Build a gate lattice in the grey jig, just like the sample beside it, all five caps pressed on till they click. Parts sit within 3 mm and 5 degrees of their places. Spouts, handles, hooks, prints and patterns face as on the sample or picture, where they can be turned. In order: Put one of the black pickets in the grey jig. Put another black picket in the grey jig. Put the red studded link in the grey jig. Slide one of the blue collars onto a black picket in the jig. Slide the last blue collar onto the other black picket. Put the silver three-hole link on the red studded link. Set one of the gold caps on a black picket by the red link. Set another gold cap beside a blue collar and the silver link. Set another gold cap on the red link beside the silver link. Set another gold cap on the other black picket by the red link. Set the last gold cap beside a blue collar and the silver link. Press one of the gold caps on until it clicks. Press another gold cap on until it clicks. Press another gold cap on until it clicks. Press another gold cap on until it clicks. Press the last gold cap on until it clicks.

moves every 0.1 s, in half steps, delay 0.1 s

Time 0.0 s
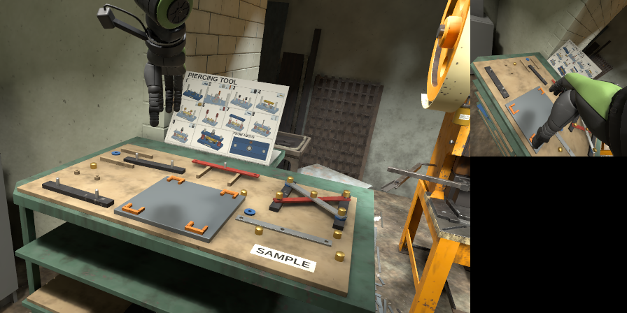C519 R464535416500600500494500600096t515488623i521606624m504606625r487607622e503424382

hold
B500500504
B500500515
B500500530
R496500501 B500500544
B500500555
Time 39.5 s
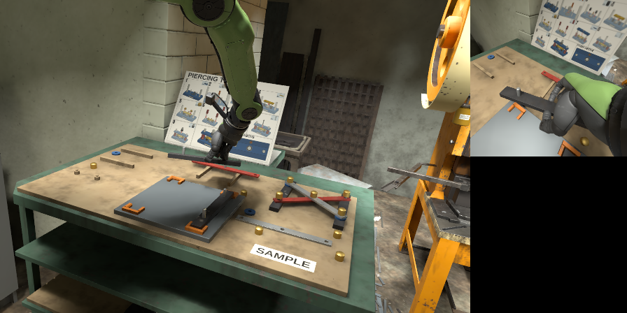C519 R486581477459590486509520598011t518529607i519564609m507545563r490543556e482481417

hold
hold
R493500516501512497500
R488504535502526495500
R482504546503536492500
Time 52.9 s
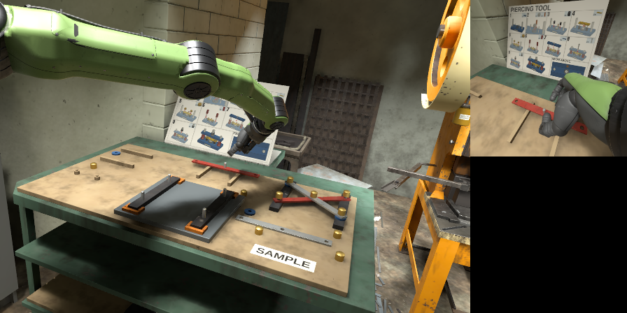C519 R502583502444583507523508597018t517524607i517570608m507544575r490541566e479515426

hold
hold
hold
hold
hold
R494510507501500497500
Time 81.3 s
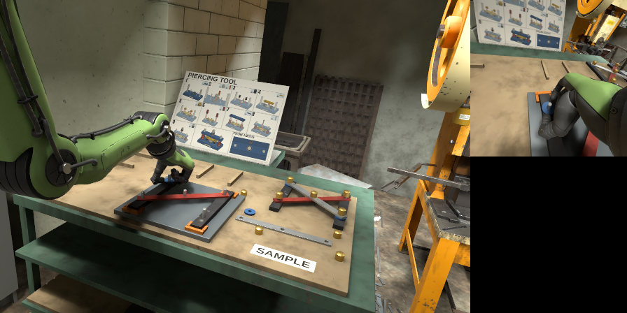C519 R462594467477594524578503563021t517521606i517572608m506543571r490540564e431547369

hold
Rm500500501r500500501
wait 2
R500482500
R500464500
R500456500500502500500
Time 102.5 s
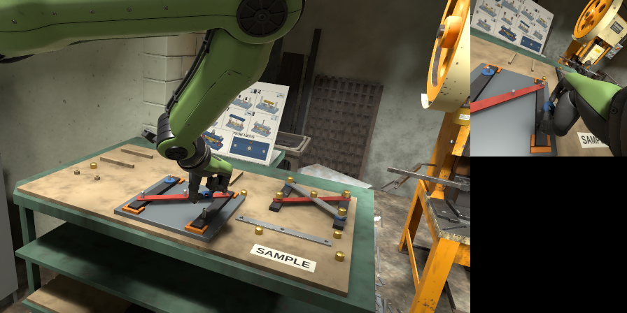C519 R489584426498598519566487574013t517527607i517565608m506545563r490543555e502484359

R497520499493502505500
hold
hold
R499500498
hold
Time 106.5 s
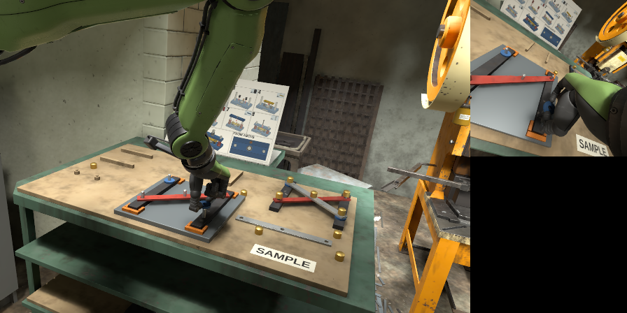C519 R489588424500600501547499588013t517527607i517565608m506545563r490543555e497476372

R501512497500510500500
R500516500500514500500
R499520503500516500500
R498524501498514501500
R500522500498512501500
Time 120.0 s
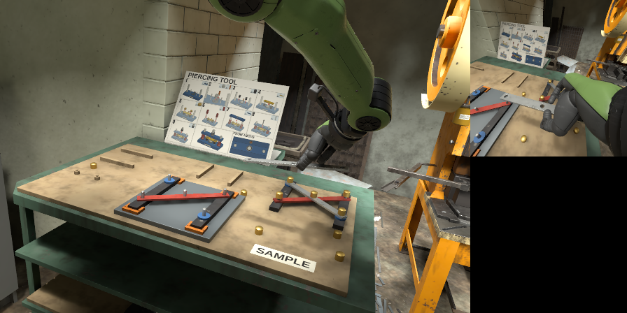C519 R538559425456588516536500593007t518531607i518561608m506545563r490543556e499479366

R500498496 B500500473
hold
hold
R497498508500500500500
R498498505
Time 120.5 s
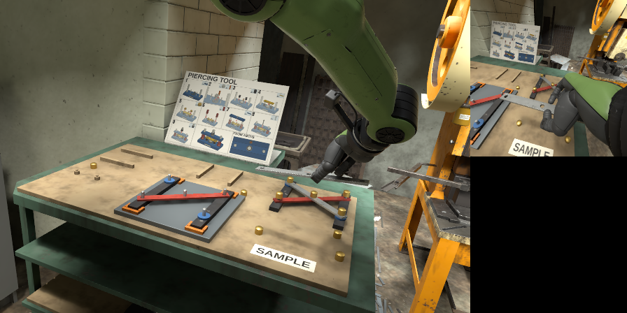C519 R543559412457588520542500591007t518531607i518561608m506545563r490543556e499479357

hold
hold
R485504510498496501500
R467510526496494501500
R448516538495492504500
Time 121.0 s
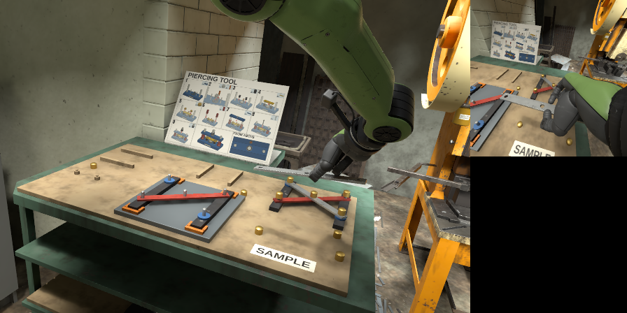C519 R541560414457588519541501591007t518531607i518561608m506545563r490543556e499478357

R433524544498492505500
R421530544500492506500
R410530544503496507500
R406532544506500509500
R405532542509506507500
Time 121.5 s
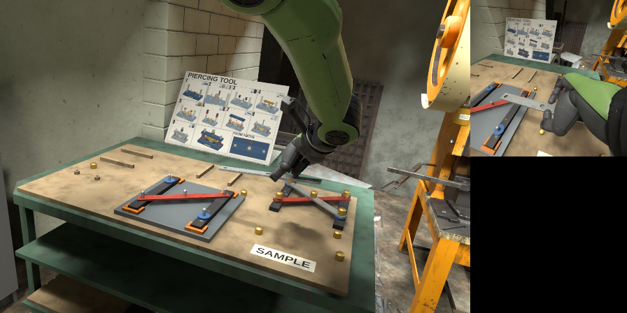C519 R522567425451586514535504594007t518531607i518561608m506545563r490543556e500477358

R403532538509510507500
R402530535509516507500
R409530530510524504500
R418528526510528504500
R429528522506532504500
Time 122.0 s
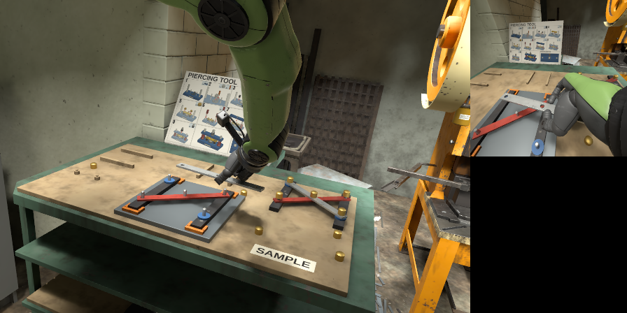C519 R495575436449581528547499588007t518531607i518561608m506545563r490543556e496487350

R443526518503534503500
R455524518501536502500
R463522515498536501500
R468520513496534501500
R474516510494530502500
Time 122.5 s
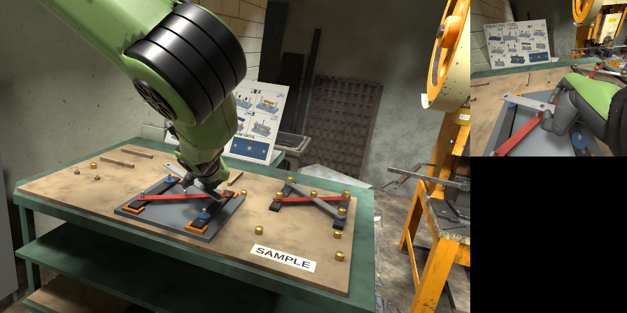C519 R481582441459579545572498569007t518531607i518561608m506545563r490543556e485507340

R485510506496518501500
hold
R500500500
hold
R500500500
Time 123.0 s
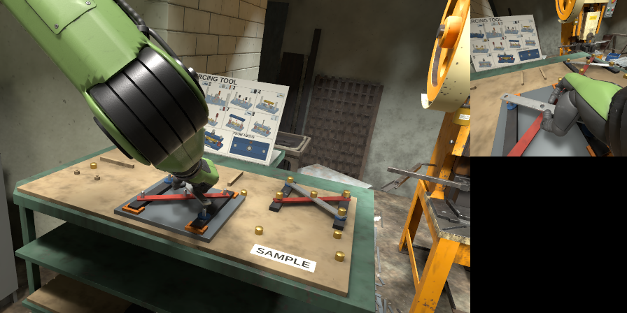C519 R477585443465580548581501558007t518531607i518561608m506545563r490543556e478515338

R500508500e500510500
R498524501e500524500
R500536500e503536501
R501534502e503534501
R500522500e503524501
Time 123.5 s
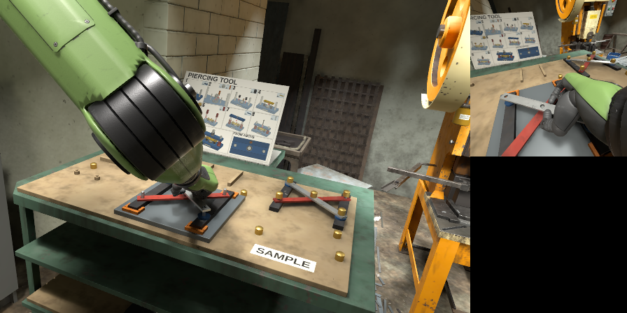C519 R477590443465580548581501558007t518531607i518561608m506545563r490543556e478520338

hold
hold
hold
hold
hold
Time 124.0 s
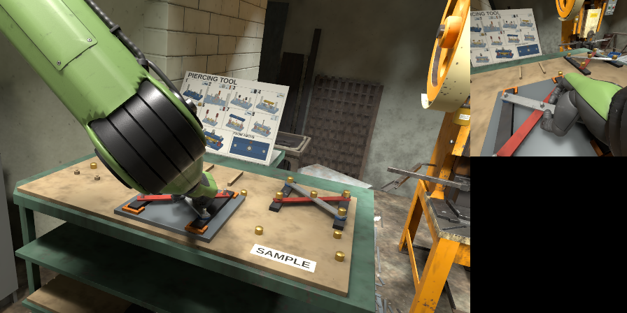C519 R477593443465580548581501558007t518531607i518561608m506545563r490543556e478523338

Rt500506497i501494497
Rt500501500i500499500
Rt500498500i500501500
Rt500497501i500503500
Rt500496500i500505500
Rt500495500i499507499m500499504r500499503
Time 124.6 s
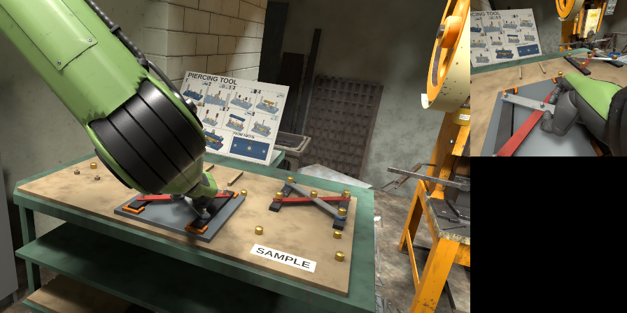C519 R477593443465580548581501558010t518528608i518563608m506545563r490543556e478523338

Rt499497499m500500506r500499505
Rm500500506r500499505
Ri500501500m500500506r500499505
Rm500499505r500499505
Rr500498505
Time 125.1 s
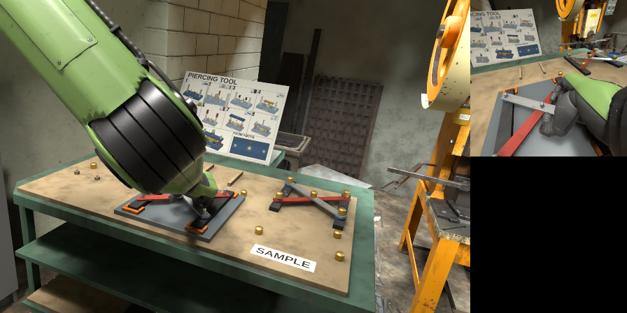C519 R477592443465580548581500558017t517525607i517569607m506544571r490541563e478523338

Rm500500502r500500504
Rr500500504
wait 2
R500488500501494502500
R501472502503488501500
R503464501500484500500r500500499
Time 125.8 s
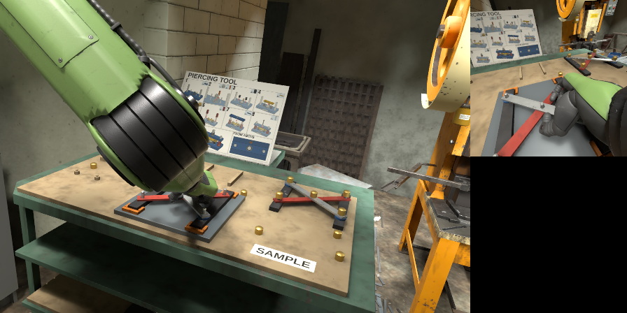C519 R477591443464580548580500559017t517525607i517569607m506544574r490540568e480521338

R501464502498486501500r500500498
R498478501498490501500
R498494501500496500500
hold
hold
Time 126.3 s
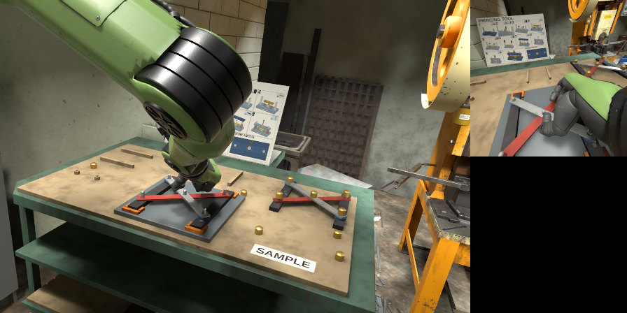C519 R477585443460580544574501567017t517525607i517569607m506544574r490540567e488510342

hold
Rt501498504i499504506
Rt501489513i498515515
Rt500476517i498527516
Rt498469511i499529508
Rt499477503
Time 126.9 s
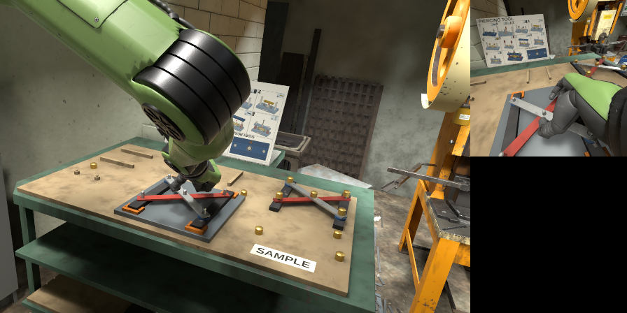C519 R477585443460580544574501567038t518512620i515587623m506544574r490540566e488510342

Rt499489499i501507499
Rt499495499
hold
R498498501t499507501i500496501
R487496511503504497500t500513501i500488501
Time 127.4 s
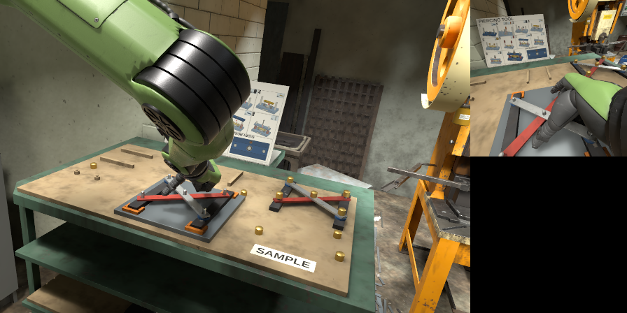C519 R477585443460580544574501567071t515488623i515605624m506544574r490540566e488510341

R471492524503508492500t500514501i500488501
R449488533504510490500i500490499
R429488543505512491500i500490499
R417490550505510496500t500503498i500488500
R410492555503506501500t500509499i500487500
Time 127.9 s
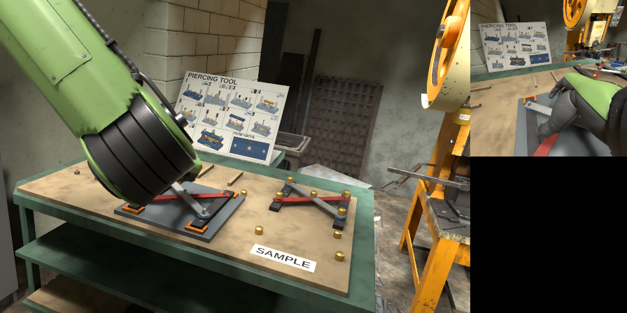C519 R465582452468581550579493561045t515504625i515585625m506544574r490540566e476527340

R408496556501502504500t500511500i500487500
R408496556500498504500t500512500i500490500
R407498559500494504500t500510500i500496500
R407498559498490505500t500509500i500497500
R406498557496486501500t500500499i500496500r500500499
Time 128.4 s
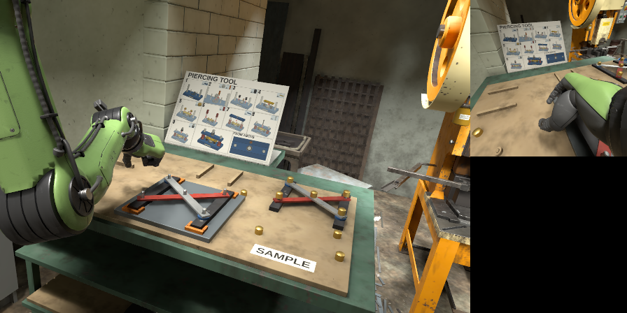C519 R440581467465579550579496562022t515520624i515570625m506544574r490540566e443552352

R407498559496482500500t501505499i501490498m500500498r500500498
R413498556494478496500t500500501i500499500m499500500r500500499
R423498550493474492500t500507499i500496499m500500499
R440496539493476488500t500501500i499505501m500500501r500500501
R457498528494478490500t500501500
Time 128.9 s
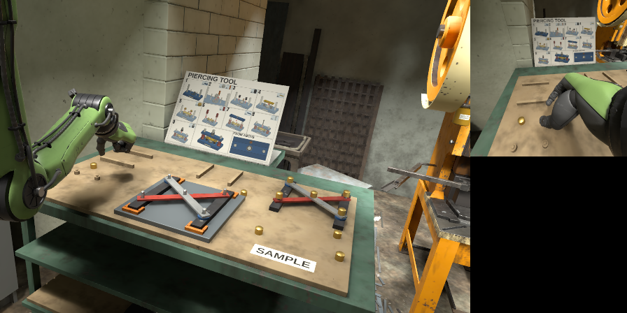C519 R417580481459583538565497576013t515525624i516564625m506543573r490540565e418558370

R477500513497488493500
R493498505499496498500
hold
hold
B500500501
B500500509
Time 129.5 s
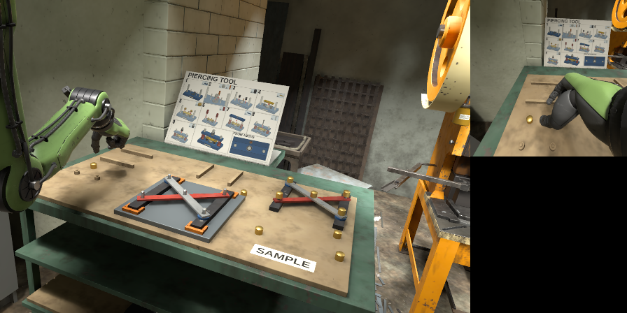C519 R413580484460586533559497581016t515525624i515568625m506544574r490540566e413558376

B500500521
R498500501 B500500527
B500500520
R500500500
hold
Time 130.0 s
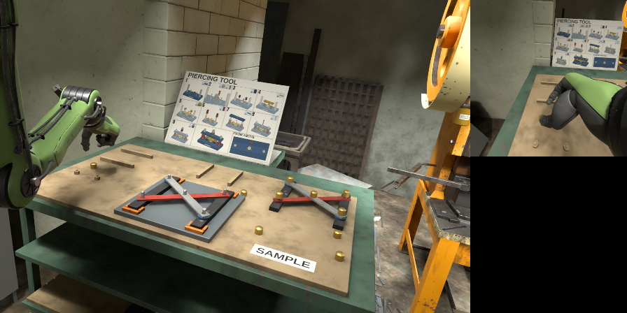C519 R404580486458586530553497584016t515525624i515568625m506544574r490540566e412558379

hold
hold
hold
R499502503
R497510508498500501500
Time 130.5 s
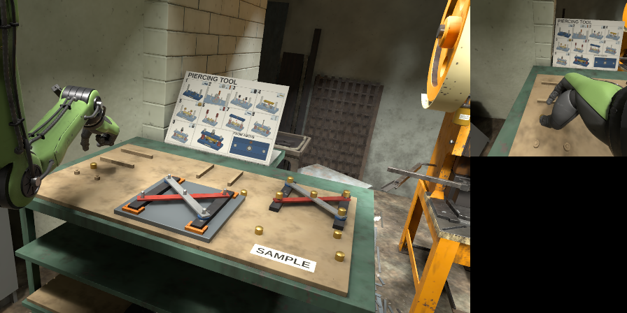C519 R404580486458586530553496584016t515525624i515568625m506544574r490540566e412558379

R493522516496498500500
R491538521494498500500
R493548520
R496548512498500501500
R499540503
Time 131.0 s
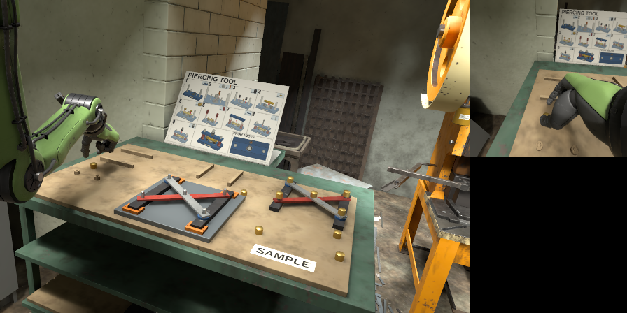C519 R403588490458587527553500585016t515525624i515568625m506544574r490540566e411557383

R501528497
R501520497
hold
R501504502
hold
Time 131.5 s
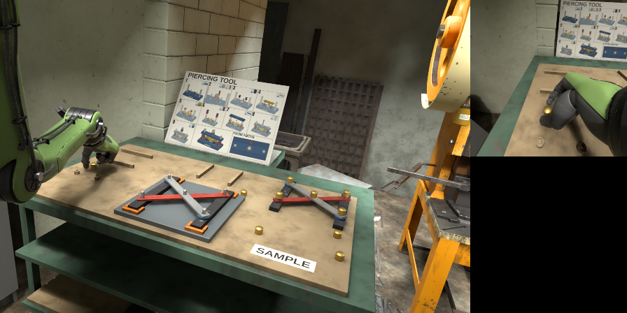C519 R403595490457587526553500585016t515525624i515568625m506544574r490540566e411557382

hold
R502500499t500504500i500496500
R502502499t500505500i500495500
Ri500495500
R500502500t500504500i500495500
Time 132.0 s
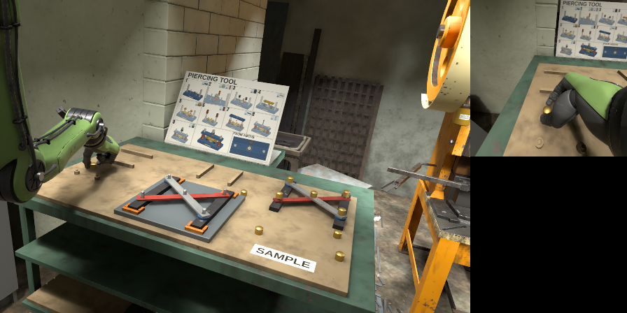C519 R403595491458587526553500585010t515529624i515565625m506543574r490540566e411557382

Rt499503500i500495500
Rt500503500i501495500
Rt500501499i500498499
Rt501505498i501494498m500500499r500500499
Rt501510497i501491496m500500497r500500497
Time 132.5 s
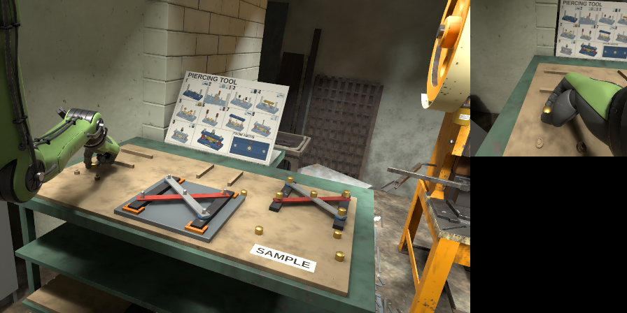C519 R403596491458587526553500585006t515530624i516561626m506544574r490540566e411557382

Rt501511497i501490497
Rm500500497r500500497
Rm500500497r500500497
R500498500m500500497
R500490500m500500497r500500497
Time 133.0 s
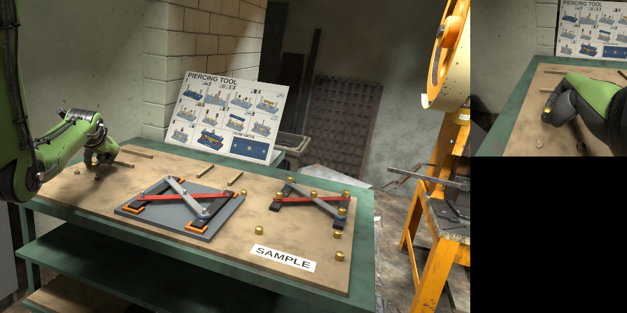C519 R403596491458587526553500585005t515532624i516560625m506544569r490540561e411557382

R500480500
R498462501m500500497r500501497
R501446497503502501500
R519436482506510504500i502490497m500500497r500501498
R538438461507518508500
